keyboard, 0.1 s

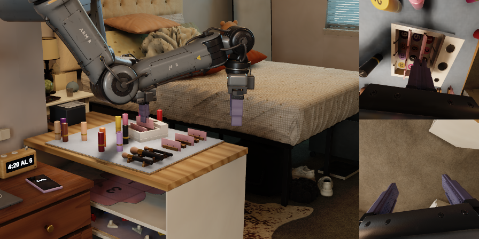R 155 382 1425, 0 100 0, 5 0 100, 94. L -138 579 2104, 4 100 -6, 79 0 61, 2. Base. Camera 1460, 0 27 96, 100 0 0

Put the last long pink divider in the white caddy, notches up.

L> a1 f2 w1 x2
